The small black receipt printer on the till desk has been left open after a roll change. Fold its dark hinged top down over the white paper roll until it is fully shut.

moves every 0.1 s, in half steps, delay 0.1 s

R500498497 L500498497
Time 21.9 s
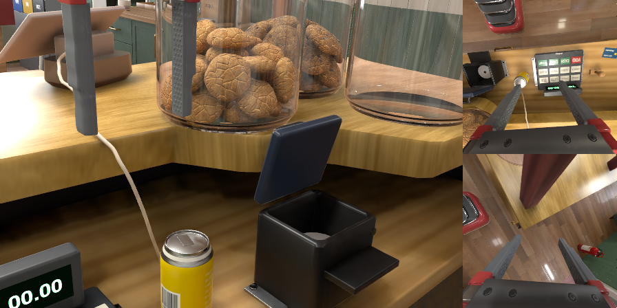C522 R673516487462590520488474596080e706470428 L482534346500600500425500434080e518467312

L500500510502502499500
L496502531508504497500
L493506559514506495500
L489510587519506492500
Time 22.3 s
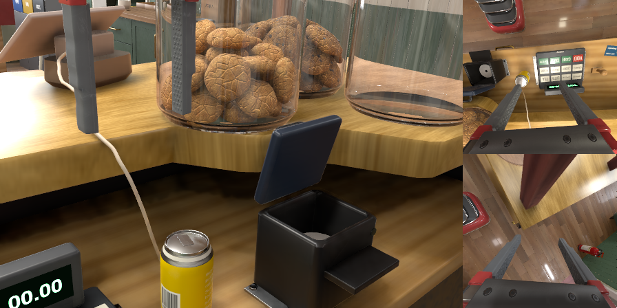C522 R673516487462590520488474596080e706470428 L482534350501600503424503435080e517468314

L492514607524508494500
L498518618529508498500
L508522618531506504500
L519524617533504510500
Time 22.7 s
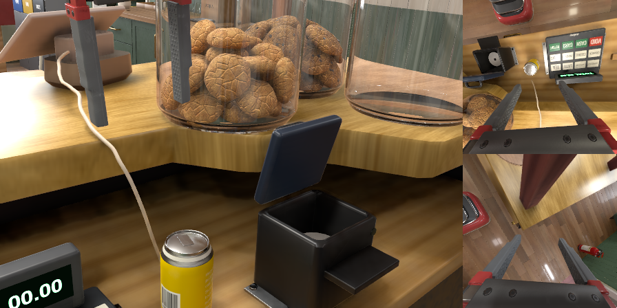C522 R672516487462591520488474596080e706470428 L481537367505599516421513440080e514471322

L525520594530502512500
L525514569524500512500
L520508542516500511500
L516502528512500509500
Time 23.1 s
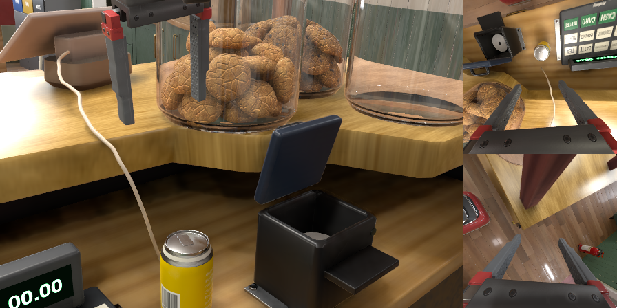C522 R673516487462590520488474596080e706470428 L485540380499596529420516442080e518477323

L516502523509500508500
L516500528509504508500e527536515
R500496497 L517500525508502507500e538566536
L518500527511500507500e558590559
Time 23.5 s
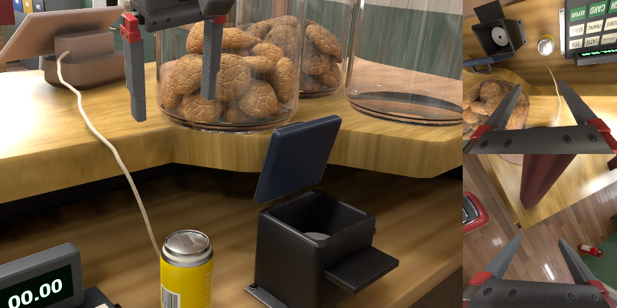C522 R673516487462590520488474596080e706470428 L487541385495594533418515445080e523482325

L523504523511494507500e579594578
L530512520511492507500e592584586
L544514521510492510500e613572597
L556514527511492514500e631560601
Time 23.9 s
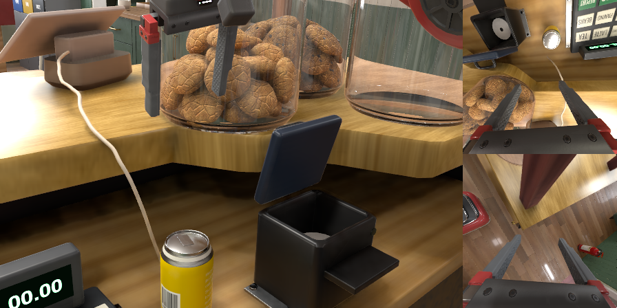C522 R673516487462590520488474596080e705471428 L491541390490591539419515444080e536495337

L572514530513492517500e649548597
L581514533513490520500e661544590
Re498498501 L590514531513490523500e665546579
Re498498501 L595512535512488526500e669556564
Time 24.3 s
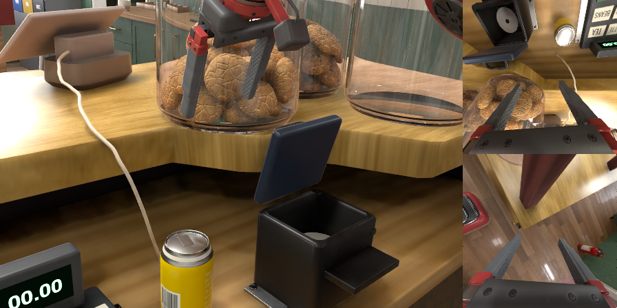C522 R673516487462590520488474596080e705471428 L502543395480586546420513441080e560503352

L598508538513488530500e671556547
L598500545515488532500e670558527
Re502496499 L594498546516490533500e661556509
L582496540513490530500e636554499
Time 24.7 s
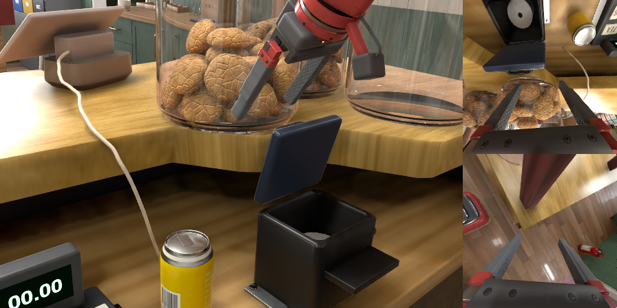C522 R673516487462590520488474596080e705471428 L517545402464578551423505437080e586512357

R499498496 L564492534512492526500e607544491
L542494521
L521494511505498509500
hold
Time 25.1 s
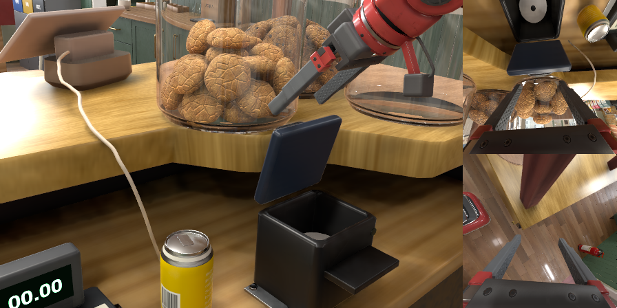C522 R673516487462590520488474596080e706471428 L526544406454571553424500434080e599517356

hold
hold
hold
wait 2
L498496494
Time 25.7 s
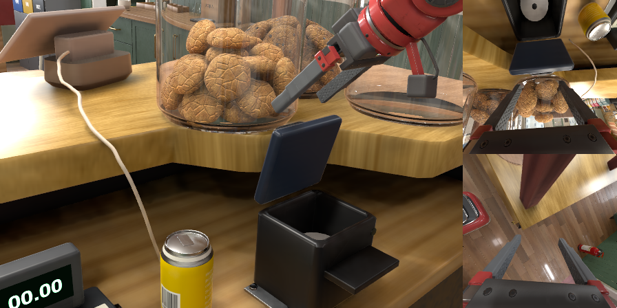C522 R673516487462590520488474596080e706471428 L526544407454571553424500434080e600517356

hold
hold
hold
L495508494
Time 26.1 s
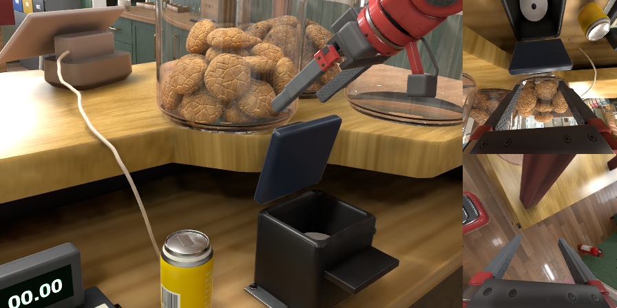C522 R673516487462590520488474596080e706471428 L526544406454571553424500434080e600517356

L491520495
L489530493
L494534492
L506536485
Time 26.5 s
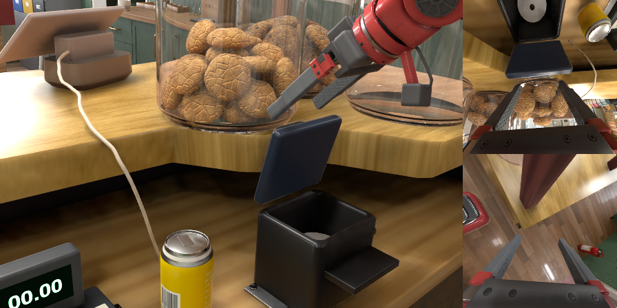C522 R673516487462590520488474596080e706471428 L524548406453571553425500434080e599519355

L517534477499500498500
L529534465
L536536455498498497500
L540542451495498496500
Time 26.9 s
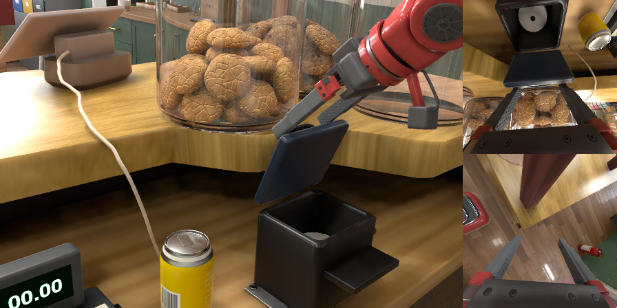C522 R673516487462590520488474596080e706471428 L528553402454571553425500434080e603523351

L542548450
L540550451495500496500
L536550455495500496500e535520467
L532552460494500495500e531516471
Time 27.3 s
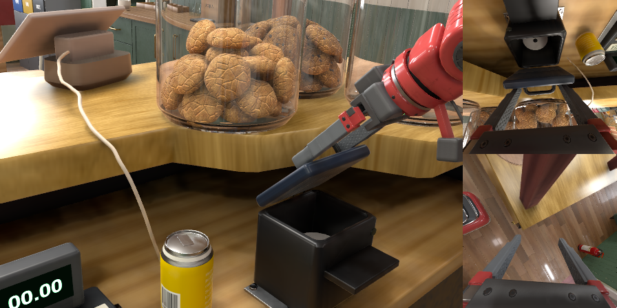C522 R673516487462590520488474596080e705471428 L534561394455573551425500434080e610527345

L527554466
L520550474496500495500e513526475
L515546481e504538472
L509540485498500497500
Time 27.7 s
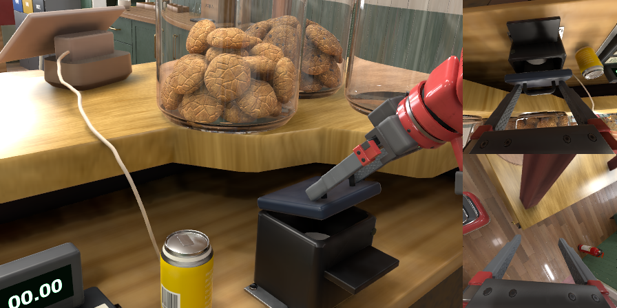C522 R673516487462590520488474596080e705471428 L538570390457576549425500434080e613530341

L505534491
L504528495
L502524496
R500498497 L502522496
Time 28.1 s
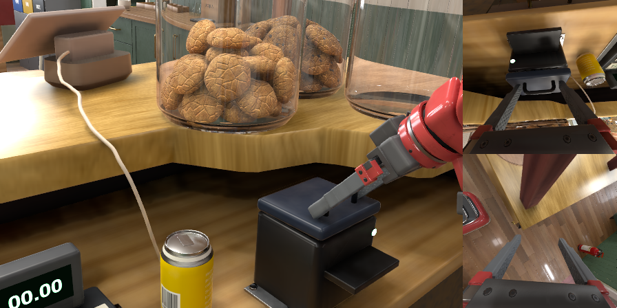C522 R673516487462590520488474596080e705471428 L539573390457575549425500434080e613534338

hold
hold
hold
hold
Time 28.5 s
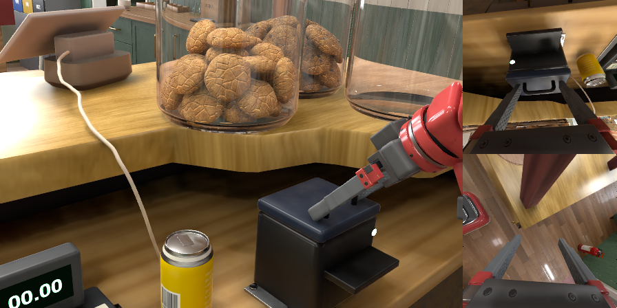C522 R673516487462590520488474596080e705471428 L539574390456575550425500434080e613534338

hold
L502498496
L502476496495500496500
L504454495494500495500
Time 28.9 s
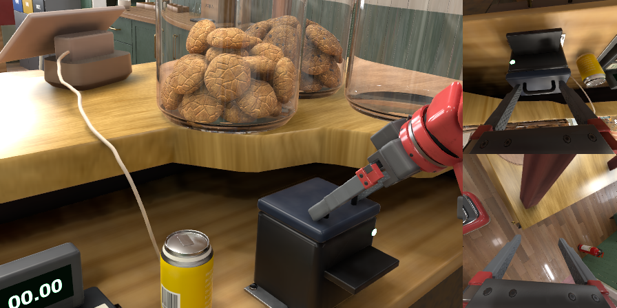C522 R673516487462590520488474596080e705471428 L539574390457576549425500434080e613534338

L499430493492498493500e485456539
L502420493490500490500e497404565
L502410496487500487500e494376581
L503408498486502485500e481382580
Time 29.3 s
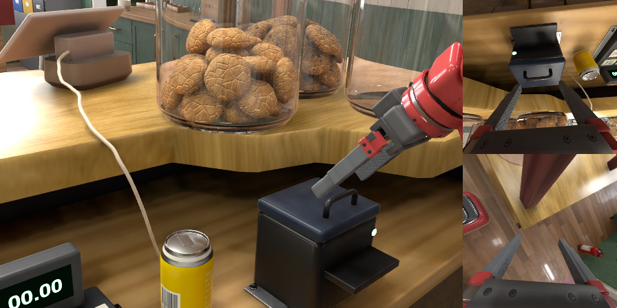C522 R673516487462590520488474596080e706471428 L539562389460580545425500434080e612523346

L502418499485500487500e470414566
L500436497489500489500
L499458496492500493500
L498476494
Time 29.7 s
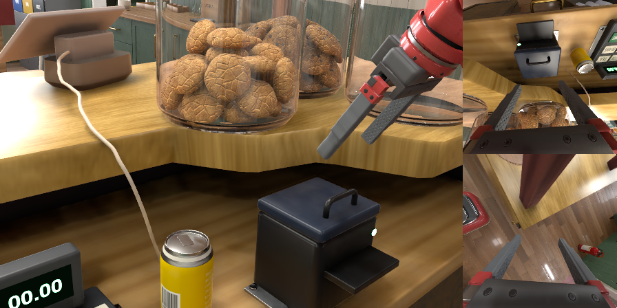C522 R673516487462590520488474596080e706471428 L539551389465585539425500434080e608512355

hold
hold
hold
hold
hold
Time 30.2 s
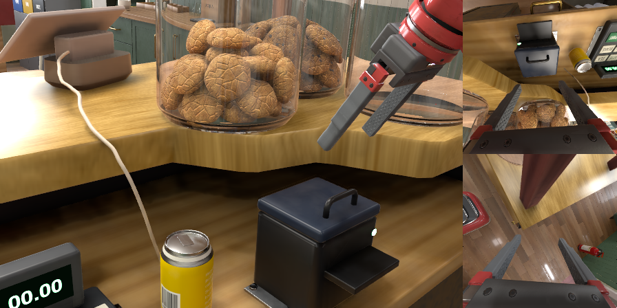C522 R673516487462590520488474596080e706471428 L539550389466586539425500434080e607511356

hold
L502500499
hold
hold
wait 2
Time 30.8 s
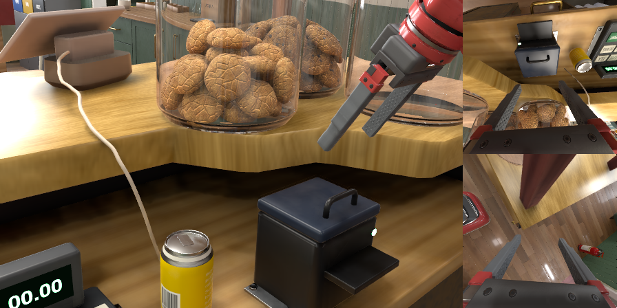C522 R673516487462590520488474596080e706471428 L539550389466586539425500434080e607511356

hold
hold
hold
hold
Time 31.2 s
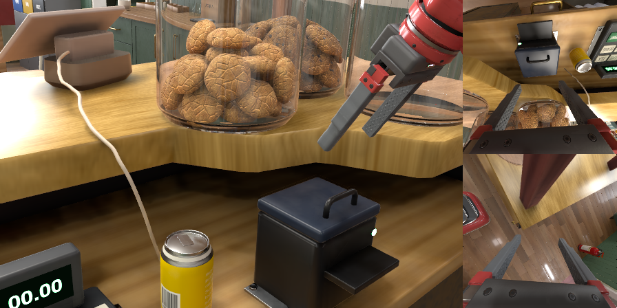C522 R673516487462590520488474596080e706471428 L539550389466586539425500434080e607511356

hold
hold
hold
hold
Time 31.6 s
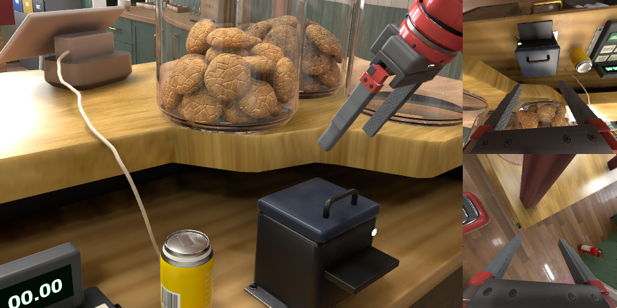C522 R673516487462590520488474596080e706471428 L539550389466586539425500434080e607511356

done
